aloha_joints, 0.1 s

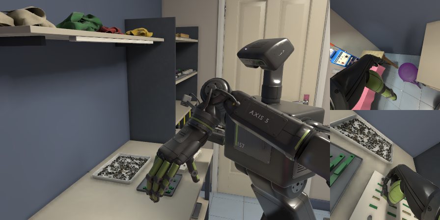R joints -48 10 68 125 40 -67 15, 91 -578 46, 1 0 -100, 55 -83 1, 0, tips 18 39 106, 19 53 108, 6 44 65, -10 41 58, -21 41 53. L joints 102 40 -73 109 72 -96 66, 487 134 362, 0 0 -100, -100 0 0, 96, tips 15 12 123, 21 -106 124, 4 -106 125, -13 -107 122, -28 -104 102. Torso joints 458. Base. Camera 748 575 662, -46 -85 -24, -88 48 -1
[1.775, 0.694, -1.275, 1.910, 1.255, -1.683, 1.147, 1.00, 0.015, 0.012, 0.123, 0.021, -0.106, 0.124, 0.004, -0.106, 0.125, -0.013, -0.107, 0.122, -0.028, -0.104, 0.102, -0.838, 0.181, 1.187, 2.173, 0.695, -1.175, 0.270, 0.00, 0.018, 0.039, 0.106, 0.019, 0.053, 0.108, 0.006, 0.044, 0.065, -0.010, 0.041, 0.058, -0.021, 0.041, 0.053, 0.458, 0.000, 0.000, 0.000]

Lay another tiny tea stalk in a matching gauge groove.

[1.775, 0.694, -1.276, 1.909, 1.255, -1.683, 1.148, 1.00, 0.015, 0.012, 0.123, 0.021, -0.106, 0.124, 0.004, -0.106, 0.125, -0.013, -0.107, 0.122, -0.028, -0.104, 0.102, -0.835, 0.118, 1.161, 2.176, 0.658, -1.132, 0.259, 0.00, 0.018, 0.043, 0.105, 0.020, 0.049, 0.106, 0.006, 0.044, 0.065, -0.010, 0.042, 0.058, -0.021, 0.040, 0.054, 0.458, 0.000, 0.000, 0.000]
